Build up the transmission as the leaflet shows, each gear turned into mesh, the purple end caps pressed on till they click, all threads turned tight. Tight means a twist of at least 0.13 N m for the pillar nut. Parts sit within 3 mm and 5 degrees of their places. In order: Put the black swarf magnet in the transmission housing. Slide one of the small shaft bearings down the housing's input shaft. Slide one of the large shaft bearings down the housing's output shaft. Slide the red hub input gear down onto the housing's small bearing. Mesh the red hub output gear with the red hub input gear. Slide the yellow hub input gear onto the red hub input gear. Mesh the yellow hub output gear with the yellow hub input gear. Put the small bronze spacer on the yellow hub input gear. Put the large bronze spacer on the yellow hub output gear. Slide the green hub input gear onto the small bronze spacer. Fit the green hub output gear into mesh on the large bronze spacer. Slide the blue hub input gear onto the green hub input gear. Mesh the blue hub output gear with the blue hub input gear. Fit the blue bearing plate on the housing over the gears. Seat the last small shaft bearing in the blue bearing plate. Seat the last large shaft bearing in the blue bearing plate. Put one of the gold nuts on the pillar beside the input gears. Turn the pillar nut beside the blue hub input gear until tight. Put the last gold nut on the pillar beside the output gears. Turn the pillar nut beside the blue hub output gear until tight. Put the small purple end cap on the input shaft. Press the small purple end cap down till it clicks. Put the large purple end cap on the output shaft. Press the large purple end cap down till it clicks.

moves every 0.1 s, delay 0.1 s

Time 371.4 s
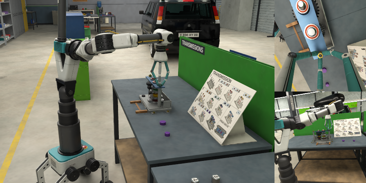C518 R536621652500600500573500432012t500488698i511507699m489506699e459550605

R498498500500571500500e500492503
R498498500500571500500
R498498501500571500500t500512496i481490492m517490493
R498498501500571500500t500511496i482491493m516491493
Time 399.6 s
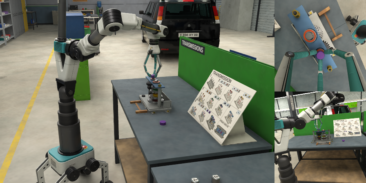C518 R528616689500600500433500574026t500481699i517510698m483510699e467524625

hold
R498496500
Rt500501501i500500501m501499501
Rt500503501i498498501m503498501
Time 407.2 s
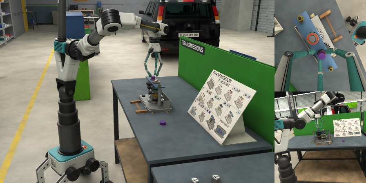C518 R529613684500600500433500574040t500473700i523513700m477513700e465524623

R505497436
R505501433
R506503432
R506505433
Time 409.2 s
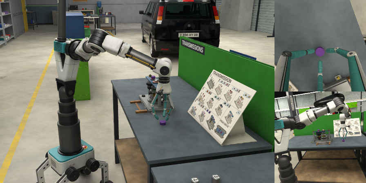C518 R536654603499600500433499574044t500471700i525515700m475514700e452547603

hold
hold
R499506500
R500513500
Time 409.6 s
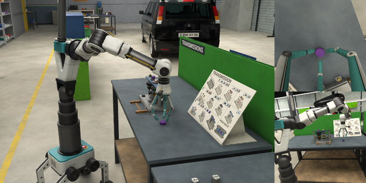C518 R536655603500600500433500574044t500471700i525515700m475514700e452547603

R500518500
R500516501
R499510500
R498504501
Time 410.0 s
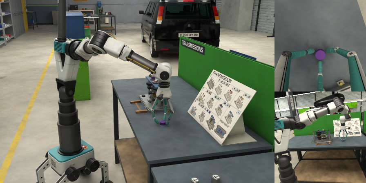C518 R537661603500600500433500574044t500471700i525515700m475514700e454549603

hold
Rt500503500i497498500m503499500
Rt500509500i493495500m507496500
Rt500502499i498498499m502499499
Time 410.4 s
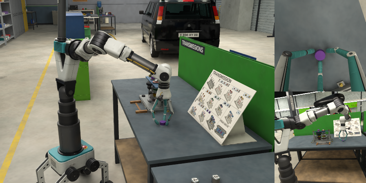C518 R537661603500600500433500574041t500473700i523514700m477513700e454549603

Rt500506499i492495498m508495498
Rt500504500i496498500m504498500
Rt500503501i501501501m499501501
Rt500502499i495498499m504498499
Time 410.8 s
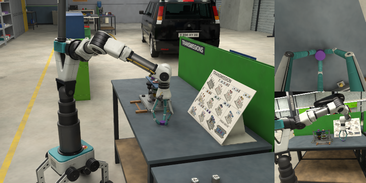C518 R537661603500600500433500574031t500478700i519511700m481511699e454549603

Rt500507497i488493496m512492496
Rt500511495i482489493m518489493
Ri484490494
Rt500511497i484491494m516491494
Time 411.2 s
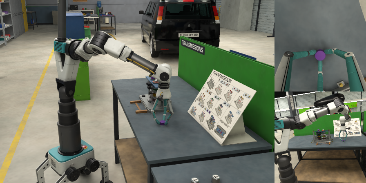C518 R537662603500600500433500574029t500479698i518510699m482510699e454549603

hold
Ri484492494
hold
hold
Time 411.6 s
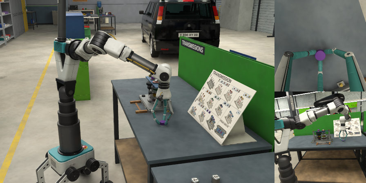C518 R537662603500600500433500574029t500479698i518510699m482510699e454549603

R499485503
R498471508
R497455519
R495446530e491482503
R495442540e492482504
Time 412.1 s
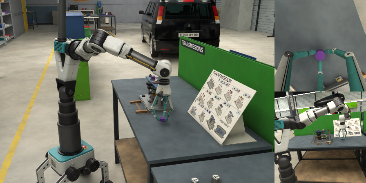C518 R537655605500600500433500574029t500479698i518510699m482510699e453546604

R495442546
R495443548
R494444549
R494445550
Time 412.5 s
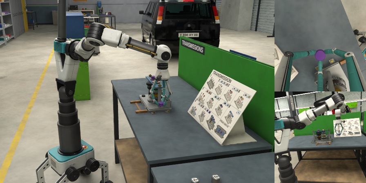C518 R536636619500600500433500574029t500479698i518510699m482510699e449538606

R494446551
R494450554
R494456558e511489511
R493468564
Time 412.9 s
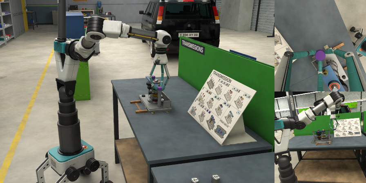C518 R534617638500600499433500574029t500479698i518510699m482510699e449530610

R493481568
R493493567
R494501563
R494506550
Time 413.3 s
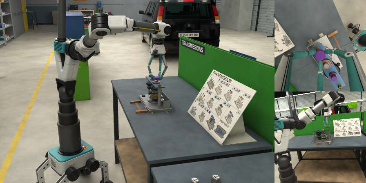C518 R533611657500600499433500574029t500479698i518510699m482510699e454528614

R495509536
R496507520
hold
hold
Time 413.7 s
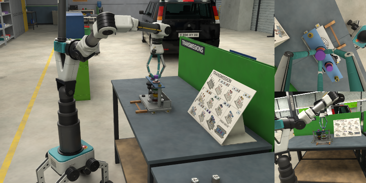C518 R532614671500600499433500574029t500479698i518510699m482510699e461527618

hold
hold
R499504500
R499509500
R499513500
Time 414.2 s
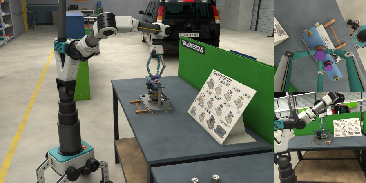C518 R532614671500600500433500574029t500479698i518510699m482510699e461528617

R499513500t500508498i488494496m512493496
Rt500503500i496498499m504498499
Rt500499500i501500500m499500500
Rt500499500i501500500m499501500
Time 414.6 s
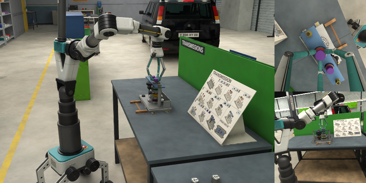C518 R532619671500600500433500574029t500479699i519510699m482511699e462529617

Rt500498500i501501500m499501500
Rt500498500i501501500m498501500
Rt500498500i501501500
Rt500499500i502501500m498501500
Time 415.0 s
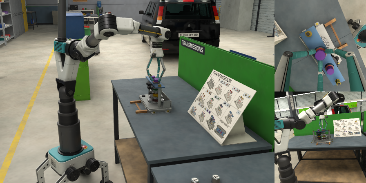C518 R532619671500600500433500574034t500476699i521511699m480512699e462529617

Rt500499500i502501500m498501500
Rt500498500i502501500
R498496500i501501500
R498493500t500498500m499500500
R498489500t500499500
R499487501t500500501
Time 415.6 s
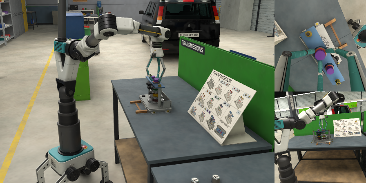C518 R532618671500600500433500574040t500473699i523513699m477513699e462529617

R499486501
hold
R499494500
hold
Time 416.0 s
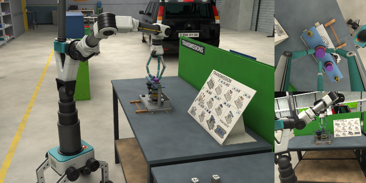C518 R532615671500600500433500574041t500473700i523513699m477513699e461528618

Rt500503500i498499500m502499500
R498498500t500509500i493496501m507497501
R498497500t500512500i490495501m510495501
Rt500506500i491495500m509495500
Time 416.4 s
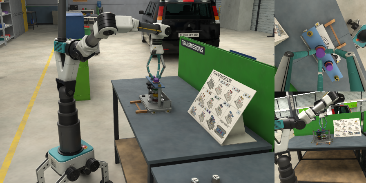C518 R532614671500600500433500574030t500480700i519511700m481511700e461528618

Rt500505500
Rt500504499i495497498m505497498
Rt500509497i490494496m509494496
Rt500500501i500500501m500500501
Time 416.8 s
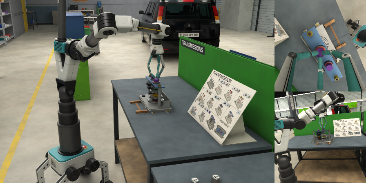C518 R532614671500600500433500574007t500489698i508505698m491505698e461528618

Rt500497501i504502502m497502502
Ri505503502
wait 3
R498504500
R498508500
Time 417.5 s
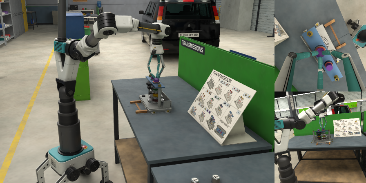C518 R532614671500600500433500574014t500486699i511507700m489507700e461528618

R498512500
R499513500
R499516500
R499518500
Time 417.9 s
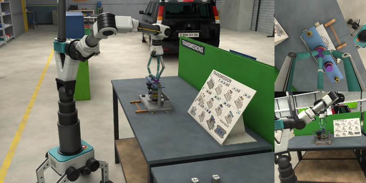C518 R532616671500600500433500574014t500486699i511506699m489507699e461528617

R500519500i499500500m501499500
hold
hold
R500518500
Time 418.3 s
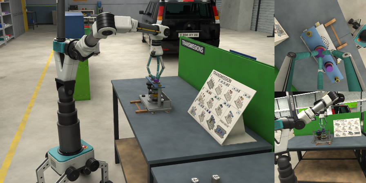C518 R532616671501600500433501575014t500486698i512506698m489506698e462528617

hold
hold
R500509500t500499501i500500501m500500501
R500499500t500497501i502501501m498501501
R498489500t500490502i509505502m491505502
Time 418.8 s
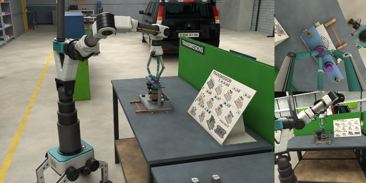C518 R532616671501600500433501575014t500486698i512506698m489507698e462529617

R495477500t500483501i515509501m485509501
R486465501t500478501i519511501m480511501
R475459502t500481500i517510500m483510500
R462460503t500484500i515509500m484509500e470487492
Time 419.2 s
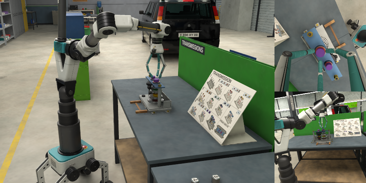C518 R531611671500600500433500574048t500469700i526515699m474515699e460526618

R452465503t500487500i513507500m487507500e465489489
R449471503i508505500
R453476502
R462481502e478504488
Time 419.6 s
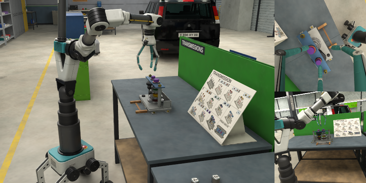C518 R518599672500600500433500574087t500450700i543525700m457525700e448521615

R472486502e489513487
R484492501e498515489
Re502510493
hold
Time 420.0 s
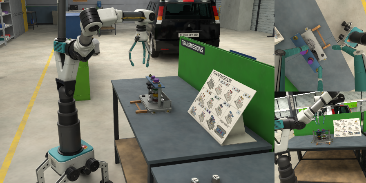C518 R508594673500600500433500574089t500449700i544526699m456525700e441523612

hold
hold
hold
hold
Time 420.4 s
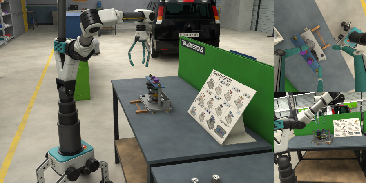C518 R507594673500600500433500574089t500449700i544526699m456525700e442524611

hold
hold
hold
hold
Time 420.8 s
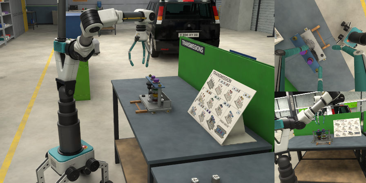C518 R507594673500600500433500574089t500449700i544526699m456525700e442523611

hold
hold
hold
hold
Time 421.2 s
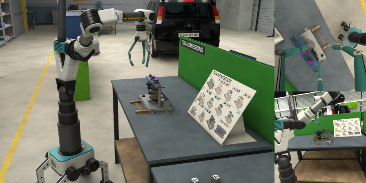C518 R507594673500600500433500574089t500449700i544526699m456525700e442523611

done
